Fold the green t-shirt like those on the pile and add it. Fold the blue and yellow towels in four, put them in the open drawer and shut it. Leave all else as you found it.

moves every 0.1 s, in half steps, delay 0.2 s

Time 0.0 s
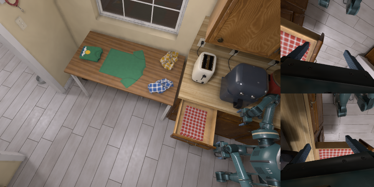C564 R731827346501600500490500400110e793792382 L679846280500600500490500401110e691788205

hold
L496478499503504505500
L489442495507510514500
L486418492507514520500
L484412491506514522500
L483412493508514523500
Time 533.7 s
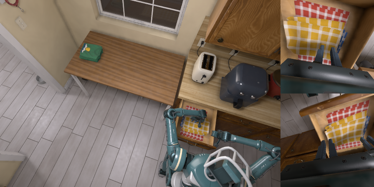C564 R672837310507598520406499535010e734761269 L636858345499600497406500534021e563783341

R515498490 L468546496
R512498493 L480544499
R507500496500500500495 L494544500e508516502
R506500500 L499544502
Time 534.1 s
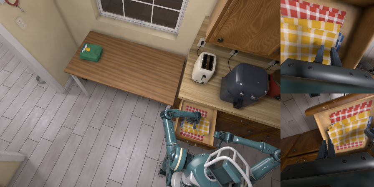C564 R675836308507598519406500535004e736761265 L629869344499600497406500534021e558787341

R504500499 L500540500
R502498499 L500524500
hold
hold
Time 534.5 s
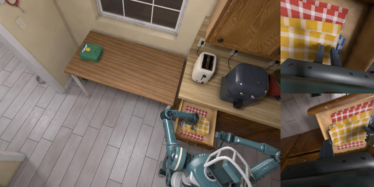C564 R676836307507598519406500535000e737762264 L629877345499600497406500534021e560791341

hold
L500500500
hold
hold
R498502499
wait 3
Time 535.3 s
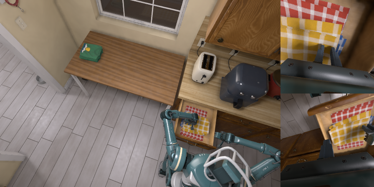C564 R676837307507598519406500535000e737762264 L629877345499600497406500534021e560791341

hold
L500502500
L500504500
L500504500
L500504500
L500504500
L501504498
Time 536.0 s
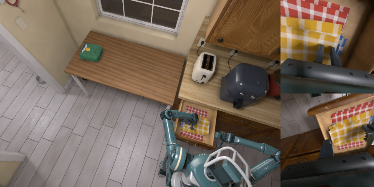C564 R676837307507598519406500535000e737762264 L629878345499600497406500534021e561791341

hold
L500504500
hold
L500504500
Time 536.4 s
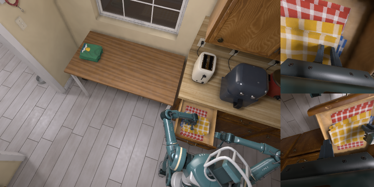C564 R676837307507598519406500535000e737762264 L629879345499600497406500534021e561792341

hold
L500504500
L500504500
hold
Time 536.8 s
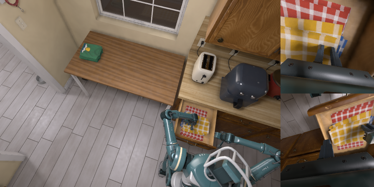C564 R676837307507598519406500535000e737762264 L629879345499600497406500534021e561792341

L500502500
L500504500
L500504500
L498504499
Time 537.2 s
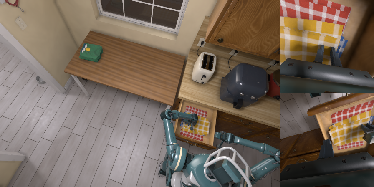C564 R676837307507598519406500535000e737762264 L629880345499600497406500534021e561792341

L499504498
L501504498
L500504500
hold
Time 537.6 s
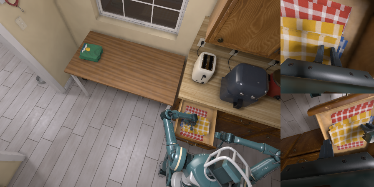C564 R676837307507598519406500535000e737762264 L629881344499600497406500534021e561793341

L500504500
hold
L501504498
L500504500
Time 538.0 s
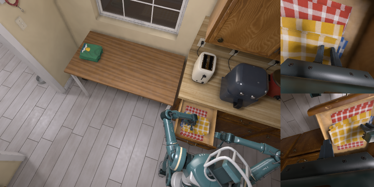C564 R676837307507598519406500535000e737762264 L629882344499600497406500534021e561793341

L500504500
L500500500
hold
hold
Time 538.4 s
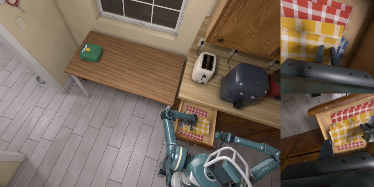C564 R676837307507598519406500535000e737762264 L629882344499600497406500534021e561793341

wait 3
L499500498
L500498494499498502500
L498498491
L498500491500498500500
